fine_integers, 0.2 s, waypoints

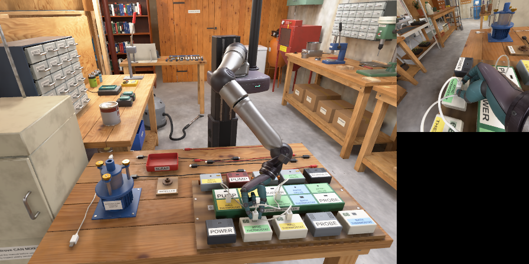R 717 -179 77, 66 -17 -73, -26 -97 -1, 4, tips 15 34 125, 16 60 126, 7 45 64, -10 43 56, -22 42 51. Base. Camera 1221 -490 670, -87 21 -45, 25 97 -1
71701,-17897,7721,28226,-3725,11052,371,1494,3358,12456,1576,5968,12594,667,4488,6369,-993,4280,5636,-2201,4177,5140,0,0,0

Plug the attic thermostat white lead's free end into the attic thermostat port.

71574,-17822,6931,28241,-3732,11029,0,1981,7115,10587,2348,2224,10544,667,4488,6257,-1002,4289,5616,-2169,4177,5173,1,1,0
